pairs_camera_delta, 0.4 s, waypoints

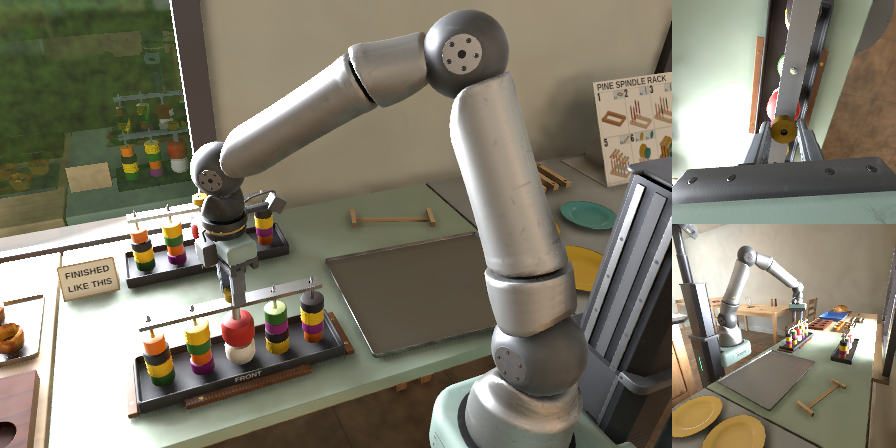R -169 112 860, -1 85 53, 60 43 -68, 31. Base. Camera 718, 1 -85 -53

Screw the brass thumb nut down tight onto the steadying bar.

position x=+1 y=+0 z=-1 rotation rx=-0.3 ry=+43.4 rz=+26.8 grip=-4 | base forward=+0 left=+0 turn_left=+0.0
